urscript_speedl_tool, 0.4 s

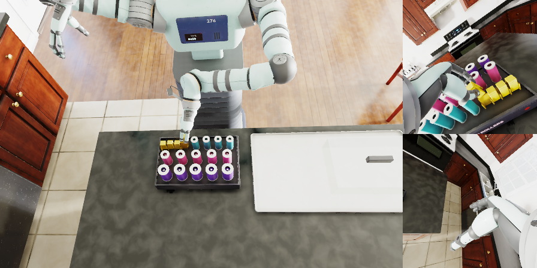R -429 580 633, 0 100 0, -58 0 -82, 81, tips 13 -10 103, 18 89 104, 3 90 105. L -156 918 489, -26 95 -19, -4 18 98, 13, tips 13 -26 104, 18 -51 105, 4 -51 105. Base. Camera 1046, -8 88 47, 100 10 0

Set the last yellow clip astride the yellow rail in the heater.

speedl(in_tool([0.001, 0.000, 0.000, 0.00, 0.00, 0.00]), a=5) # right
rq_move(0) # right
set_thumb([0.000, 0.000, 0.000]) # right
set_index([0.000, 0.000, 0.000]) # right
set_middle([0.000, 0.000, 0.000]) # right
speedl(in_tool([-0.006, -0.001, 0.014, -0.04, -0.01, 0.04]), a=5) # left
rq_move(255) # left
set_thumb([0.000, 0.000, 0.000]) # left
set_index([0.000, 0.000, 0.000]) # left
set_middle([0.000, 0.000, 0.000]) # left
set_base([0.000, 0.000, 0.000])
